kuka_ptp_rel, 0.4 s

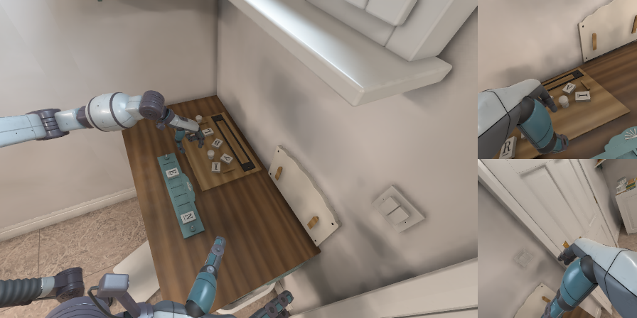R joints 64 53 -18 141 23 -95 131, 680 -274 423, 80 46 -40, 46 -88 -10, 119, tips 21 -14 152, 30 130 154, 6 130 155. L joints 51 49 -19 107 48 -72 33, 740 340 78, -1 -20 -98, -100 -4 2, 38, tips 22 -18 153, 21 -98 154, 8 -54 93. Torso joints 432. Base. Camera 590 -336 855, 32 54 -78, 91 -41 9

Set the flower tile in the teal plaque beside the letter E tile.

L: PTP_REL {A1 3.63, A2 1.90, A3 -1.79, A4 -7.19, A5 -2.32, A6 0.54, A7 -7.65}
L: GRIP(37.8)
